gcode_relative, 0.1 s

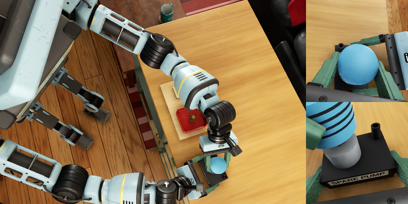R 753 36 20, 52 70 -49, 80 -60 -1, 100. L 753 57 107, 43 -53 -73, -77 -64 2, 54. Camera 564 -84 972, -12 25 -96, 87 49 2

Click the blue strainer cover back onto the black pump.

T1 G91 G1 X0.0 Y0.0 Z0.0 A0.0 B0.0 C0.0 S85.0
T2 G91 G1 X0.0 Y-0.2 Z-4.0 A0.0 B0.0 C0.0 S41.6
